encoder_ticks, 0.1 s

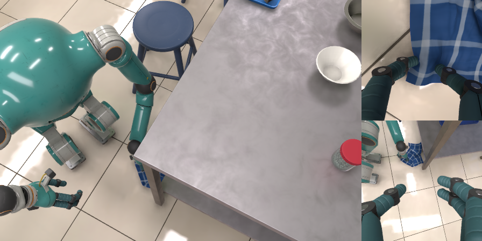R joints 83 92 -5 132 118 -82 57, 446 -170 685, 8 52 -85, 98 14 17, 50, tips 0 -34 145, 12 33 146, -12 33 147. L joints 51 28 -56 71 -162 57 35, 329 136 17, 0 1 -100, 91 -42 0, 34, tips 0 29 146, 12 -11 148, -12 -34 147. Torso joints 76. Camera 852 -93 1723, -29 29 -91, 70 72 0
2993,3099,1994,3546,3396,1119,2697,50,0,-34,145,12,33,146,-12,33,147,2630,2363,1413,2861,208,2692,2451,34,0,29,146,12,-11,148,-12,-34,147,76

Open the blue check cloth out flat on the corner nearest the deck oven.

2996,3098,1992,3546,3396,1118,2697,49,0,-34,145,12,32,146,-12,33,147,2633,2359,1412,2846,210,2679,2446,27,0,24,144,12,-5,145,-12,-31,146,75
